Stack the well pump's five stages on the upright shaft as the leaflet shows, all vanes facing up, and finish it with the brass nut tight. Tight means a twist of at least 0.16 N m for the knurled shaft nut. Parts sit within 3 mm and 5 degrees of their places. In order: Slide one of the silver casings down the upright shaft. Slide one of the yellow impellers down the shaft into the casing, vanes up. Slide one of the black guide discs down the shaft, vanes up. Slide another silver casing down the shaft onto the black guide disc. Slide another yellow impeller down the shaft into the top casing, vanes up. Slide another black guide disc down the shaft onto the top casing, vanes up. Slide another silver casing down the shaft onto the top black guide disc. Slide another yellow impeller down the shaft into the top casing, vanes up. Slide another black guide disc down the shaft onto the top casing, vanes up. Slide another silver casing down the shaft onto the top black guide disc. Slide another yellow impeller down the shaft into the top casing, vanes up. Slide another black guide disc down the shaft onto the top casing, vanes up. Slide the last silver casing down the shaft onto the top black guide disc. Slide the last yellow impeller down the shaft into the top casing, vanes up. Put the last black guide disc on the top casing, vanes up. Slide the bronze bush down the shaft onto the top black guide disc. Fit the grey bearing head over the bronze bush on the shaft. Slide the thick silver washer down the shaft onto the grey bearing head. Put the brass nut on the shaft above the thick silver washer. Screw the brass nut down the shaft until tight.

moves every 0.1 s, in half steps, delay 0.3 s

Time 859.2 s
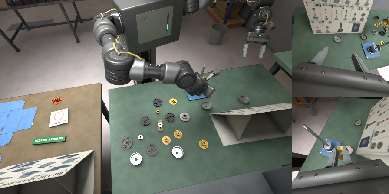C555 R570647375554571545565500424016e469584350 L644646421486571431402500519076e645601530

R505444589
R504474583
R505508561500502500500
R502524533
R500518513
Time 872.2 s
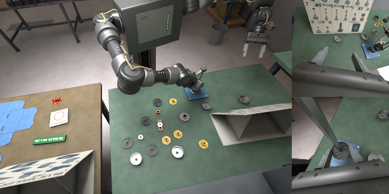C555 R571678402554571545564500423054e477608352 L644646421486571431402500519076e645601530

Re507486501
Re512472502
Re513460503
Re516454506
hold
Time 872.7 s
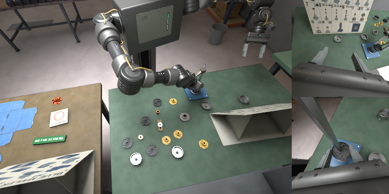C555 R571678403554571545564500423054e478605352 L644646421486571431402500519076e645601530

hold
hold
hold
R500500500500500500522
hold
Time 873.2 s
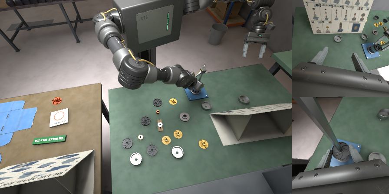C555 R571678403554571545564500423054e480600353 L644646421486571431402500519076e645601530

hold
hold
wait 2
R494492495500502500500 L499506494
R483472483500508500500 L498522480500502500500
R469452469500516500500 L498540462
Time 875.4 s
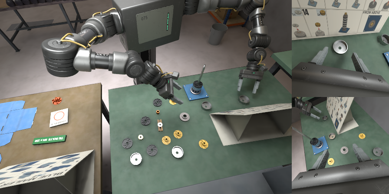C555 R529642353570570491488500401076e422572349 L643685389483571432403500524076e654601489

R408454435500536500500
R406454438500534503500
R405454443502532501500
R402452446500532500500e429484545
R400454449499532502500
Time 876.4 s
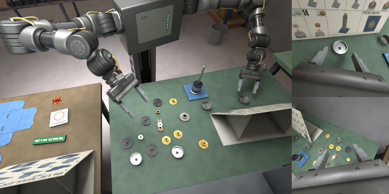C555 R481619324554570454435500424076e384566369 L643685388483571432403500524076e654601489

R448476478499530502500
R475488490499518502500
R494496495
hold
hold
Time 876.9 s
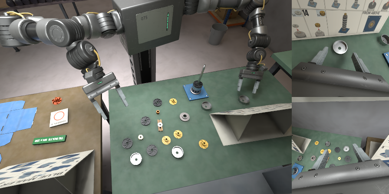C555 R465612317541570442417501444076e379564375 L643685388483571432403500524076e654601489

L497514487
L493528474
L491538464
L491538464
L491534470
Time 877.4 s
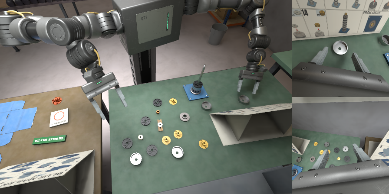C555 R465612317540571441417500444076e379564374 L642688386483571432403500524076e653602486

L495524478498500499500
L497512487
hold
L500500500
hold
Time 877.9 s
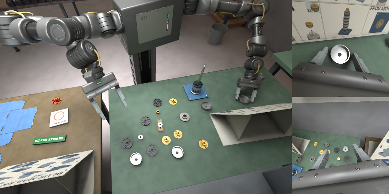C555 R465612317540571441417500444076e379564374 L640695379483571432403500524076e652607477

hold
L500500500500500500460
L500500500500500500460
L500498500500500500460
L500498500500500500460
L500498500500500500460
L500500500500500500490
L499486502500502500490
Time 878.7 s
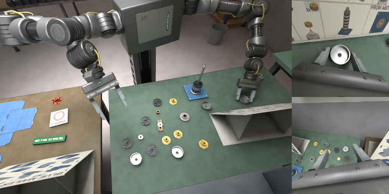C555 R465612317540571441417500444076e379564374 L640695379483571432403500524058e652607477

L496460502500508500490
L486430504500518500500
L467410509500528500500
L449402515500536500500
L432404519500538500500
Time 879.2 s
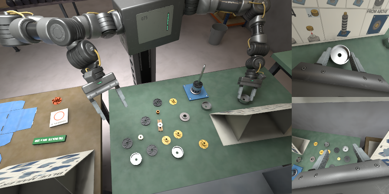C555 R465612317540571441417500444076e379564374 L639688380479571433405500530057e653603479

L423412525502538501500e500450513
L416418527502538501500
L410418527502538501500
L410422527502538501500
L410420527500538500500
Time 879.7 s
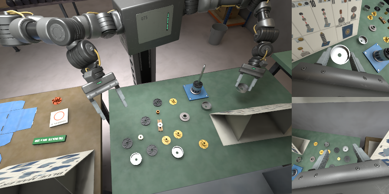C555 R465612317540571441417500444076e379564374 L623665384460571442418500557057e653591484

L412420529500536500500
L412420529502534501500
L412422529502534501500e490454481
L413424527502534501500
L409424529502534501500
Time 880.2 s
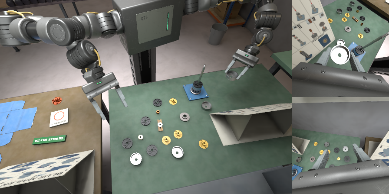C555 R465612317540571441417500444076e379564374 L601646391444571457439500579057e652583483

L406436529500532503500
L401454533499534502500
L413484527500528500500
L438512519500520500500
L467524509500510503500e495502478
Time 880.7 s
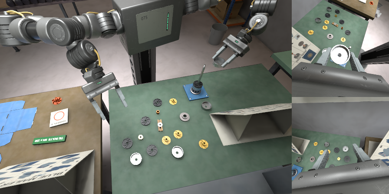C555 R465612317540571441417500444076e379564374 L579629399434571474464500593057e649573477

L488516505
hold
hold
hold
L497508500
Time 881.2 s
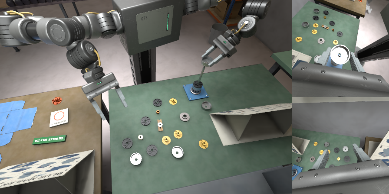C555 R465612317540571441417500444076e379564374 L570632401432570481472500596057e648572472

L494518501
L494526501
L497526500
L499530502
L499534502
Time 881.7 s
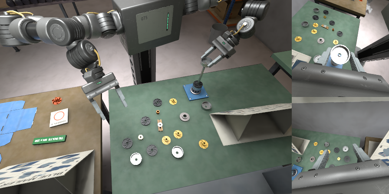C555 R465612317540571441417500444076e379564374 L569635401432570481472500596057e648573471

L499540502
L500548500
L502566501
L502580501e501536480
L500588500
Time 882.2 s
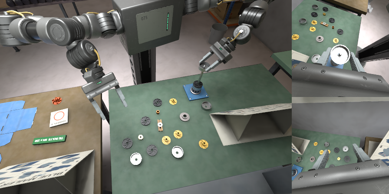C555 R465612317540571441417500444076e379564374 L569644401432570481473500596057e649578468

L500592500
L502588501
L502578501
L502560501
L500540500
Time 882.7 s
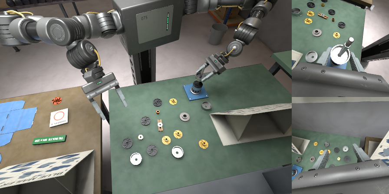C555 R465612317540571441417500444076e379564374 L569666401431570481473500596057e649590463

L500520500
hold
hold
R500500500500500500460 L499500502501500498519
R500500500500500500460
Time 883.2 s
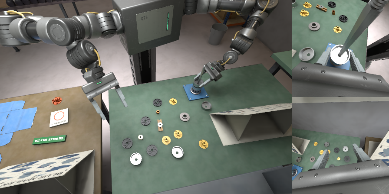C555 R465612317540571441417500444076e379564374 L569675401432570480472500596057e649595461

R500500500500500500460 L500500500
hold
R499500502500500500473
hold
R504502501 L502496501
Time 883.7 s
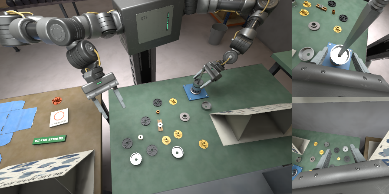C555 R465612317540571441417500444046e379564374 L569675401432571481472500596076e648595461

R521516499 L516480506500496500500
R544532500 L534460509500492500500e513474544
R570550500500498500500 L555444514499480502500e519466578
R587560501500496500500 L570440519500470500500
R592566501500494500500 L583446522500462500500
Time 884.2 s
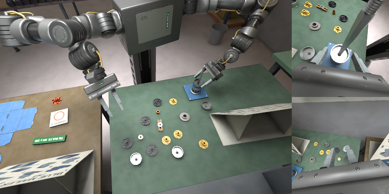C555 R469615317540571441417500444034e382563372 L572671402433571479470500595076e650593465

R594568502500494500500 L587458523500462500500
R592570501500492500500e592510448 L590468522500462500500
R595570501500490500500 L593472522500462500500
R594568499498488499500 L593474522500462500500
R595568501498486499500 L593476525500460500500
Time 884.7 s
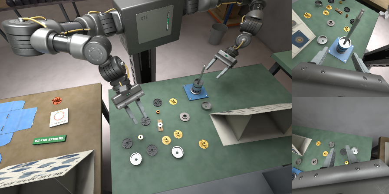C555 R491632317542571444420500440034e403564358 L592659408442571460443500582076e653590492

R594568502498484499500 L593476525501460498500
R595568501500482500500e577548470 L596476525501462498500
R595570501501480498500e574548476 L601476526500462500500
R594568499500478500500 L603474525500460500500
R595568501498476499500 L602474527500460500500
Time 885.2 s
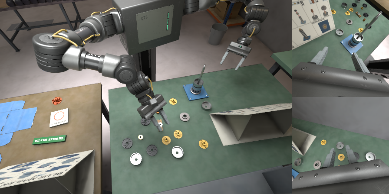C555 R515649317548571449428500431034e424573348 L616653414459571443419500558076e651595516

R594568499498474499500 L598474526501462498500
R591570500500472497500 L582480520501464498500
R591570500501470498500 L561484514501466498500
R591572500500466500500e574558501 L533492507500478500500
R584572499498466499500e571558504 L513496503
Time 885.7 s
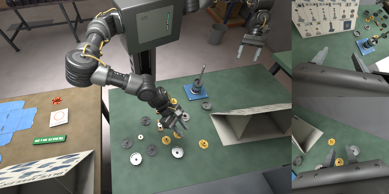C555 R538666317558571460443500418034e442588345 L640647420479571432404500529076e646600529

R561564498498472499500 L503500500500498500500
R537550496498478499500
R517528496
hold
hold
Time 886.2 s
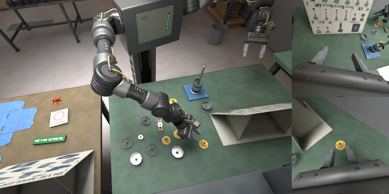C555 R556683317566571476465500406034e457601346 L645646421486571431402500519076e645601531

hold
hold
R514514496
R526528490
R536538491
R534536490
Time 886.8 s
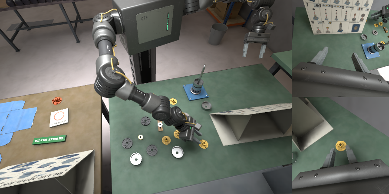C555 R557684316567571476467500406034e459603346 L645646421486571431402500519076e645601530

R530530491
R522524492
R511512496
hold
hold
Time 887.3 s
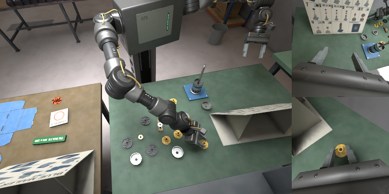C555 R565693314567571477467500406034e468611349 L645646421486571431402500519076e645601530

hold
R498500499500500500466
hold
R500500500
hold
R500496500
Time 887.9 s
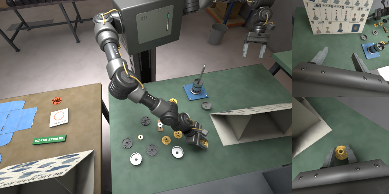C555 R566694313567571476467500406022e469612350 L644646421486571431402500519076e645601530

R500474503500496500500
R501446508500490500500
R502420525500478500500
R502408548500468500500 L499500502
R504410571500464500500
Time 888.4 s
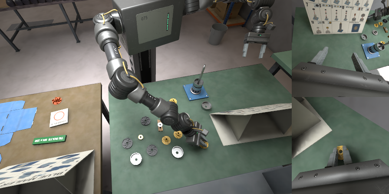C555 R566691314567571477468500405016e468608349 L645646421486571431402500519076e645601530

R506416585500464500500e483426496
R508426594502466501500e492432501
R507428596502468501500e490440502
R507432599502468501500e493446505
R507430599501466498500e496444507
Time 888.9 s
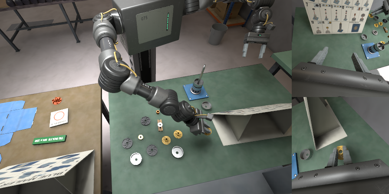C555 R567670329571570495494499400016e463591347 L644646421486571431402500519076e645601531

R507432599503468500500
R507432599502468501500
R507432599500468500500
R505434598500470500500
R505432598500472500500
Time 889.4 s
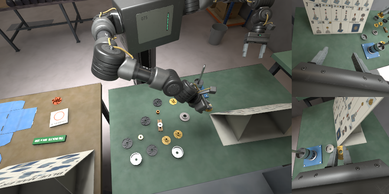C555 R569652353569570515521500402016e462577349 L644646421486571431402500519076e645601531

R507432599500472500500
R506436600502472501500e521450525
R506442603502472501500e525454526
R506456606500470500500e531464525
R506478600500472500500e535482521
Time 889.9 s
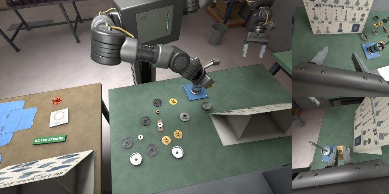C555 R570636377563571531545499411016e466565354 L644646421486571431402500519076e645601531

R505504579501478498500e534500512
R503524549501486498500
R499524523
hold
hold
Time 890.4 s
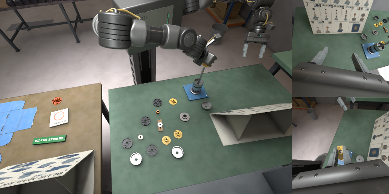C555 R572630400555571544563499422016e473561358 L645646421486571431402500519076e645601531

hold
hold
R503504503
R503510505
R502518507
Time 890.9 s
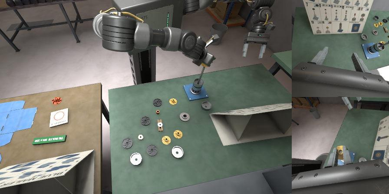C555 R572632402555570545564500423016e474562358 L644646421486571431402500519076e645601531

R500522503
R500522500
R498520499
R500518500
R500514500
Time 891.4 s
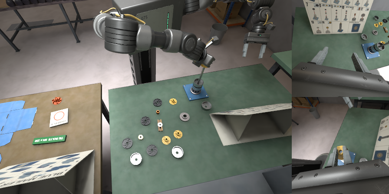C555 R572636403554571545564500423016e476564357 L644646421486571431402500519076e645601531

R500510500
R500508500
hold
R500502500
hold
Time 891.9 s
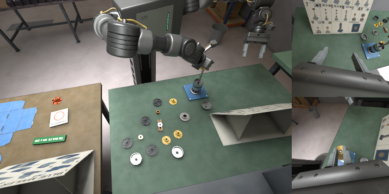C555 R572639403555571545564500423016e476567357 L644646421486571431402500519076e645601531

hold
R500518500
R500540500
R500564500
R500578500
R500588500
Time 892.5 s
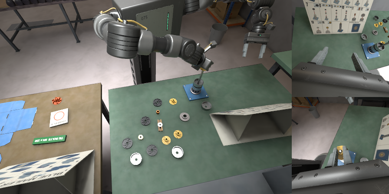C555 R572642403555571545564499423016e477569356 L644646421486571431402500519076e645601531

R500590500e523560498
R500584500
R500576500
R500558500
R500540500
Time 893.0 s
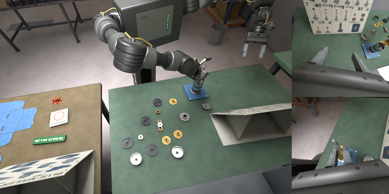C555 R572662403554570545564500423016e481584355 L644646421486571431402500519076e645601531

R500520500
hold
hold
R500500500500500500510
R500500500500500500507
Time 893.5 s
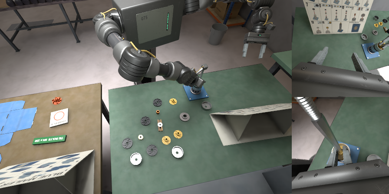C555 R572673403555570545564500423016e483591354 L644646421486571431402500519076e645601531

hold
hold
R497496497
R486478489500498500500
R469460477500494500500
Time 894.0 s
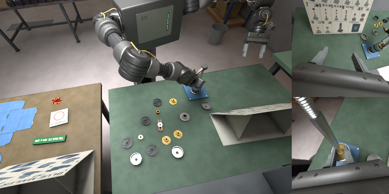C555 R572673403555570545564500423023e483591354 L644646421486571431402500519076e645601531

R442452463500484500500
R419458454500476500500
R401482450502472501500
R393508451502472501500e430482481
R393526454500472500500e434502482
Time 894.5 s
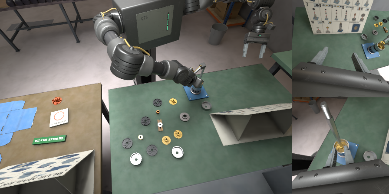C555 R562665397550571550571499430023e473583351 L645646421486571431402500519076e645601531

R392532455500470500500e430510481
R393534457502472501500e436524484
R392536455502472501500e440524487
R390536454499472502500e439524489
R390536454499474502500
